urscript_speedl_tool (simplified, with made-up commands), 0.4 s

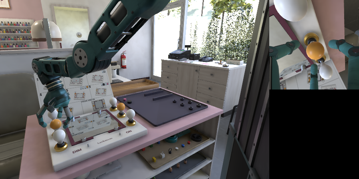R -343 327 589, -24 97 9, -91 -26 32, 74, tips 0 -45 152, 39 23 153, -39 23 152. Base. Camera 427, -1 30 95, 100 2 0

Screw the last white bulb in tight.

speedl(in_tool([-0.024, 0.012, -0.090, -0.01, 0.54, -2.04]), a=5)
rq_move(127)
set_thumb([0.000, 0.000, 0.000])
set_index([0.000, 0.000, 0.000])
set_middle([0.000, 0.000, 0.000])
set_base([0.000, 0.000, 0.000])
